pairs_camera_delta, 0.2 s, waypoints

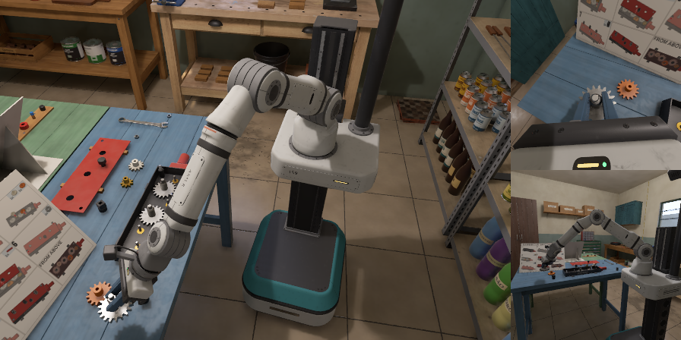R -326 298 827, -66 68 32, -34 -65 68, 21. Base. Camera 898, 1 -73 -68

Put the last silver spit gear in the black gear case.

position x=-5 y=-40 z=+43 rotation rx=+0.0 ry=+2.9 rz=+2.7 grip=-12 | base forward=+0 left=+0 turn_left=+0.0
